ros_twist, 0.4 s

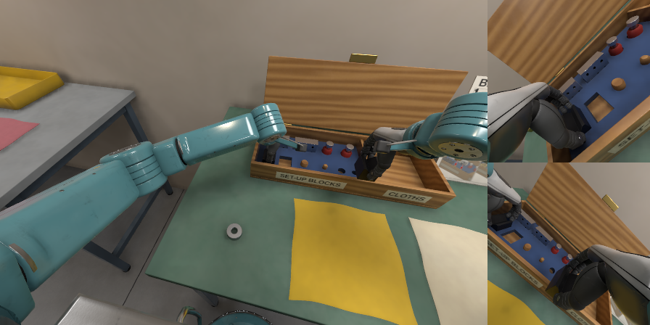R 513 -218 143, 0 0 -100, 100 0 0, 44, tips 15 17 124, 21 76 125, 3 76 125. L 593 24 50, 1 1 -100, -100 1 -1, 53, tips 16 -13 124, 21 -81 126, 4 -81 126. Base. Head 12 48. Camera 149 16 493, 66 14 -74, 21 -98 0

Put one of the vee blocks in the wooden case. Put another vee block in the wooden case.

right_twist: {linear: {x: 0.000, y: 0.000, z: 0.000}, angular: {x: 0.00, y: 0.00, z: 0.00}}
right_gripper: {position: 0.029}
right_thumb: {thumb_x: -0.003, thumb_y: 0.000, thumb_z: 0.000}
right_index: {index_x: 0.000, index_y: 0.000, index_z: 0.000}
right_middle: {middle_x: 0.000, middle_y: 0.000, middle_z: 0.000}
left_twist: {linear: {x: 0.001, y: 0.001, z: 0.087}, angular: {x: 0.00, y: 0.00, z: 0.00}}
left_gripper: {position: 0.056}
left_thumb: {thumb_x: -0.003, thumb_y: -0.003, thumb_z: 0.000}
left_index: {index_x: 0.000, index_y: 0.005, index_z: 0.000}
left_middle: {middle_x: 0.000, middle_y: 0.006, middle_z: 0.000}
cmd_vel: {linear: {x: 0.000, y: 0.000}, angular: {z: 0.000}}
head: {pan: 0.00, tilt: 0.00}
